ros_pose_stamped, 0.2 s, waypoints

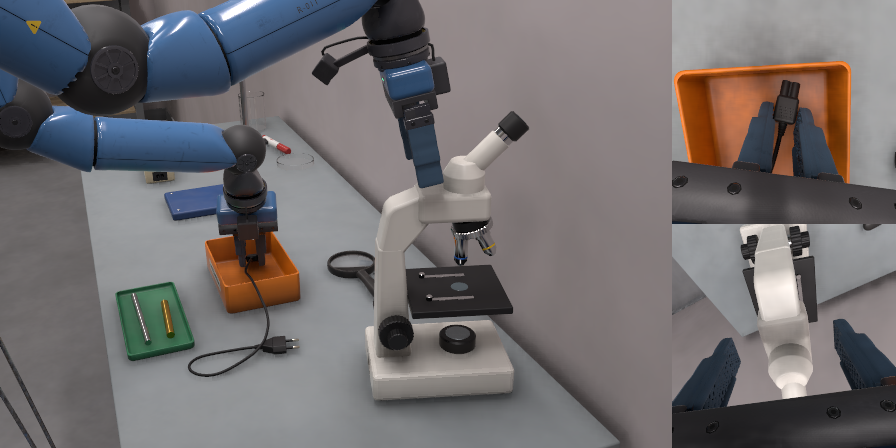R 656 56 1103, 20 -1 -98, 3 100 0, 88. L 430 389 829, 0 30 -95, 100 1 0, 21. Base. Camera 487 -797 1411, 7 91 -41, 100 -9 -3
right_pose: {position: {x: 0.6563, y: 0.0559, z: 1.1027}, orientation: {x: 0.014, y: 0.995, z: -0.001, w: 0.101}}
right_gripper: {position: 0.0880}
left_pose: {position: {x: 0.4299, y: 0.3887, z: 0.8286}, orientation: {x: -0.697, y: -0.701, z: -0.106, w: 0.107}}
left_gripper: {position: 0.0215}
base: {forward: 0.0000, left: 0.0000, turn_left: 0.000}

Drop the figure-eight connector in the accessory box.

right_pose: {position: {x: 0.6555, y: 0.0555, z: 1.1016}, orientation: {x: 0.011, y: 0.995, z: -0.002, w: 0.098}}
left_pose: {position: {x: 0.4302, y: 0.3878, z: 0.8291}, orientation: {x: -0.697, y: -0.701, z: -0.108, w: 0.105}}
left_gripper: {position: 0.0285}
base: {forward: -0.0001, left: 0.0005, turn_left: 0.000}
